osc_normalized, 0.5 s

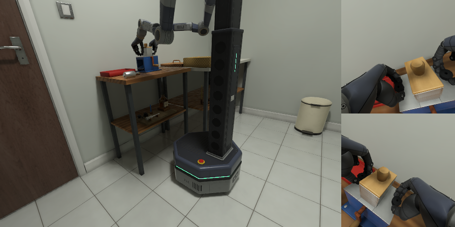R 588 -67 948, 2 26 -96, 99 15 6, 21, tips 15 28 124, 23 63 125, 6 64 125, -10 41 57, -21 40 52. L 587 68 950, 11 -24 -96, -98 -19 -6, 21, tips 16 -28 124, 23 -64 125, 7 -65 126, -9 -40 58, -21 -40 53. Base. Camera -518 918 950, 64 -67 -37, -74 -67 -6

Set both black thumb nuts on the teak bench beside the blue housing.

[-0.001, -0.005, 0.031, 0.003, -0.010, 0.240, 0.86, 0.000, 0.000, 0.000, 0.000, 0.000, 0.000, 0.000, 0.000, 0.000, -0.002, 0.005, -0.006, -0.003, 0.008, -0.007, -0.004, 0.000, 0.029, -0.002, -0.008, 0.240, 0.87, -0.003, -0.016, -0.008, 0.000, 0.000, 0.000, -0.001, 0.008, -0.004, -0.002, -0.008, -0.006, -0.002, -0.005, -0.007, 0.000, 0.000, 0.000]
